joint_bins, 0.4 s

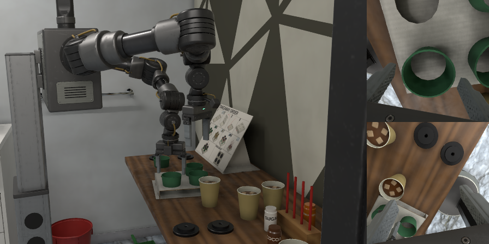R joints 108 51 -116 128 -74 1 43, 415 -330 287, 0 0 -100, -85 -53 0, 93. L joints 78 -12 -116 80 -65 -8 58, 416 -60 97, 0 0 -100, 81 -59 0, 93. Torso joints 887. Base. Camera -119 -1550 614, 36 91 -20, 93 -37 -1

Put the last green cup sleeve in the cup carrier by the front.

128 128 128 128 128 128 128 215 141 170 132 171 126 123 125 237 128 128 128 128
